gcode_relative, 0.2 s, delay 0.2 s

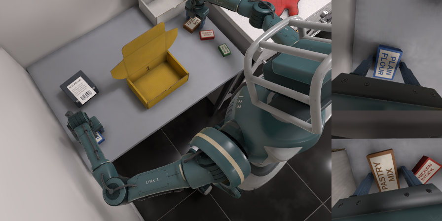R 614 -299 17, -1 -1 -100, -99 -12 1, 78. L 477 451 17, -1 0 -100, -4 -100 0, 75. Base. Camera 61 410 1121, 25 -23 -94, -67 -74 1

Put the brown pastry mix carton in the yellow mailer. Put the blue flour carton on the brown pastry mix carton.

T1 G91 G1 X-0.3 Y-0.4 Z0.3 A-0.2 B-0.4 C0.0 S71.7
T2 G91 G1 X0.1 Y-0.4 Z0.0 A0.5 B0.1 C0.0 S69.0
